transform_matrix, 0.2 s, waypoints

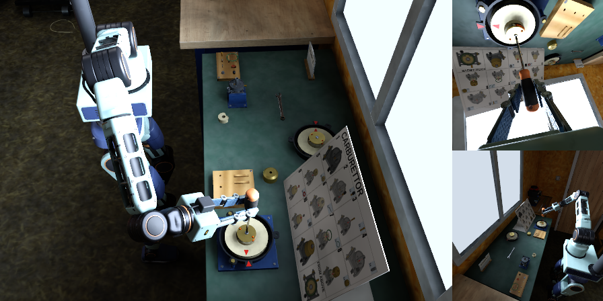R 348 -512 219, 80 37 -47, -42 91 0, 32. Camera 252 -1069 1160, 6 62 -78, 99 -10 -1
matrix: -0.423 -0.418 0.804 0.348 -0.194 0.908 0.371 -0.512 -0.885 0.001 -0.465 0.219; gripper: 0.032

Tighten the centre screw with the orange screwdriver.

matrix: -0.462 -0.279 0.842 0.346 -0.127 0.960 0.249 -0.510 -0.878 0.009 -0.479 0.216; gripper: 0.020
